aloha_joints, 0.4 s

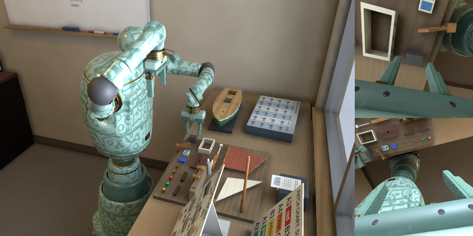R joints 148 47 -86 112 -97 143 -160, 303 -200 1278, 0 0 -100, 0 -100 0, 110. L joints 89 30 -91 123 -136 109 -32, 368 84 918, 0 0 -100, -100 1 0, 50. Torso joints 305. Base. Camera 752 -1245 1800, -29 82 -50, 94 33 -1
[1.547, 0.527, -1.592, 2.148, -2.369, 1.898, -0.565, 0.46, 2.592, 0.816, -1.509, 1.962, -1.694, 2.504, -2.797, 1.00, 0.305, 0.000, 0.000, 0.000]

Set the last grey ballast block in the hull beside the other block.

[1.507, 0.523, -1.627, 2.126, -2.405, 1.862, -0.558, 0.46, 2.592, 0.816, -1.509, 1.962, -1.694, 2.505, -2.797, 1.00, 0.305, 0.000, 0.000, 0.000]
